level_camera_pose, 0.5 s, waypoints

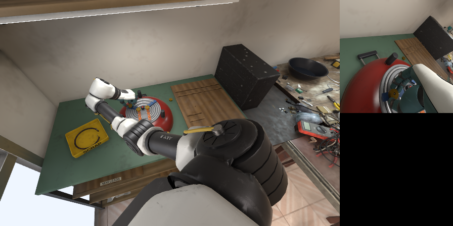R -231 602 549, 0 100 1, 74 0 67, 16, tips 15 31 124, 24 61 125, 5 63 125, -10 43 56, -22 42 51. Base. Head -51 51. Camera 732, 0 78 63, 100 0 0
R442650387500600501574500567016t500500500i500500500m500500500r500500500l500500500 B500500500 E500500

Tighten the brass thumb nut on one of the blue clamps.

R442650387501600499585500552002t503509498i499495498m501496498
